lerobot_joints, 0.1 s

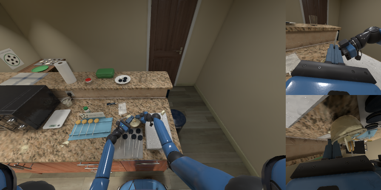R joints -13 19 68 50 -53 -72, 628 46 994, 42 72 -55, -89 45 -9, 6. L joints 0 -7 91 99 -38 74, 565 79 1083, 79 -61 2, -61 -79 -10, 3. Torso joints 845. Base. Camera 114 -2 1775, 72 -1 -69, -2 -100 0
{"right_j1.pos": -12.5, "right_j2.pos": 18.6, "right_j3.pos": 67.5, "right_j4.pos": 49.8, "right_j5.pos": -53.1, "right_j6.pos": -72.4, "right_grip.pos": 6, "left_j1.pos": 0.0, "left_j2.pos": -6.6, "left_j3.pos": 91.4, "left_j4.pos": 98.8, "left_j5.pos": -38.3, "left_j6.pos": 74.4, "left_grip.pos": 4, "t1.pos": 845.0, "forward.pos": 0.0, "left.pos": 0.0, "turn_left.pos": 0.0}

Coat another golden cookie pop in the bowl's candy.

{"right_j1.pos": -12.5, "right_j2.pos": 18.6, "right_j3.pos": 67.7, "right_j4.pos": 50.0, "right_j5.pos": -53.2, "right_j6.pos": -72.3, "right_grip.pos": 0, "left_j1.pos": -1.4, "left_j2.pos": -7.2, "left_j3.pos": 93.6, "left_j4.pos": 90.8, "left_j5.pos": -40.2, "left_j6.pos": 64.9, "left_grip.pos": 6, "t1.pos": 845.1, "forward.pos": -0.1, "left.pos": 0.1, "turn_left.pos": 0.0}
